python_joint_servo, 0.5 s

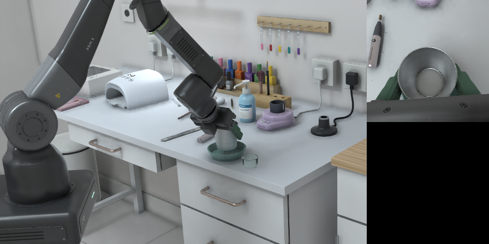R joints -27 47 94 90 21 66, 515 317 65, 37 58 -73, 84 -54 0, 68. Torso joints 419. Camera 496 -1300 678, -6 94 -33, 100 3 -8
arm.servo_j([-0.465, 0.816, 1.645, 1.579, 0.359, 1.154])
arm.gripper.move(0.068)
torso.move(0.419)

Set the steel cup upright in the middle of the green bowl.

arm.servo_j([-0.442, 0.870, 1.645, 1.709, 0.383, 1.001])
arm.gripper.move(0.088)
